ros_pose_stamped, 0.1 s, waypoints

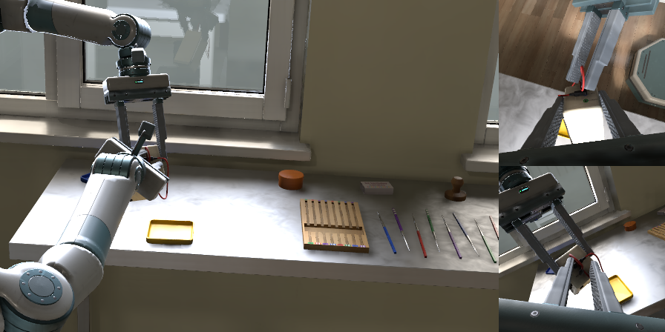R 543 425 206, 9 96 -25, 83 -21 -51, 28. L 532 462 200, 20 -40 -90, -91 -42 -2, 60. Camera 746 -1119 786, 0 94 -35, 100 2 6
right_pose: {position: {x: 0.5431, y: 0.4246, z: 0.2056}, orientation: {x: -0.708, y: -0.352, z: -0.321, w: 0.522}}
right_gripper: {position: 0.0283}
left_pose: {position: {x: 0.5318, y: 0.4620, z: 0.2004}, orientation: {x: 0.819, y: -0.527, z: 0.195, w: 0.116}}
left_gripper: {position: 0.0596}

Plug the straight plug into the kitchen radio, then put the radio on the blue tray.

right_pose: {position: {x: 0.5403, y: 0.3993, z: 0.2123}, orientation: {x: -0.707, y: -0.351, z: -0.322, w: 0.523}}
left_pose: {position: {x: 0.5318, y: 0.4619, z: 0.2013}, orientation: {x: 0.819, y: -0.527, z: 0.195, w: 0.116}}
left_gripper: {position: 0.0496}
